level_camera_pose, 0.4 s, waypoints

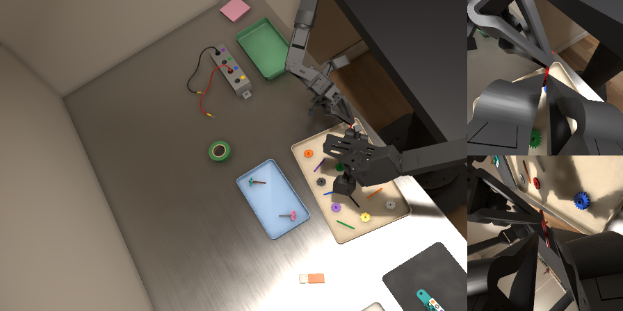R 52 1102 573, 65 49 -58, -27 86 43, 18. L 50 1110 540, -6 60 80, 91 35 -20, 3. Camera 1188, -21 89 41, 97 23 0
R513776393565549442473586543018 L512777385494560580591535480003

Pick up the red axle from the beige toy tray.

R513776393564549441473586543000 L513777385495560580591535480000
